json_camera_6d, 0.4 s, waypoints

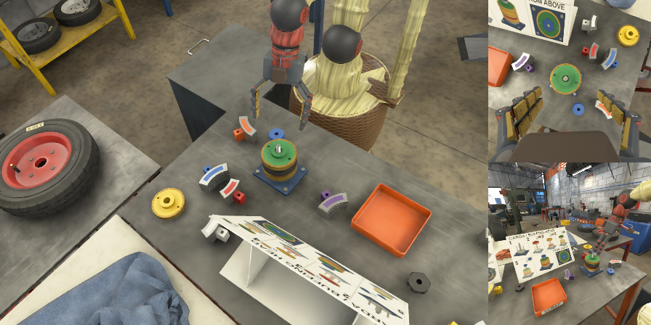R 93 -116 973, -2 77 63, -94 -23 25, 116. Camera 935, -12 -57 -81
{"arm": {"position": [0.093, -0.116, 0.973], "rotation": [-0.336, 0.593, -0.732, -0.942, -0.226, 0.250], "gripper": 0.116}}

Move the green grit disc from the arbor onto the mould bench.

{"arm": {"position": [0.095, -0.079, 0.969], "rotation": [-0.505, 0.500, -0.704, -0.861, -0.347, 0.371], "gripper": 0.118}}
